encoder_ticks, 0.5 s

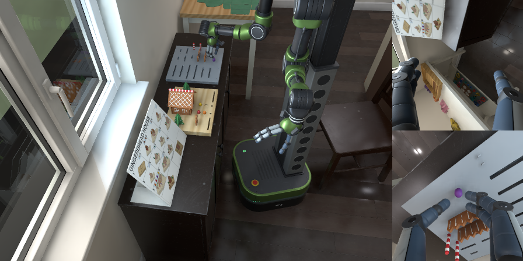R joints 40 -3 84 -39 -89 -78, 293 -489 868, 0 0 -100, 75 66 0, 26, tips 0 -22 145, 12 21 146, -12 21 146. L joints 71 -24 137 0 -105 -71, 250 448 1091, 68 10 -73, -74 8 -67, 126, tips 0 75 145, 12 -74 147, -12 -74 147. Torso joints 819. Base. Camera 631 1220 2161, -7 -65 -76, -98 17 -5
2501,2009,3005,1599,1040,1165,26,0,-22,145,12,21,146,-12,21,146,2854,1775,3606,2048,852,1242,126,0,75,145,12,-74,147,-12,-74,147,819,0,0,2048

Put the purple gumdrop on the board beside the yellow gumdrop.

2499,2022,2928,1594,1091,1211,26,0,-22,144,12,21,147,-12,21,146,2854,1775,3606,2048,852,1242,126,0,75,145,12,-74,147,-12,-74,147,819,0,0,2048
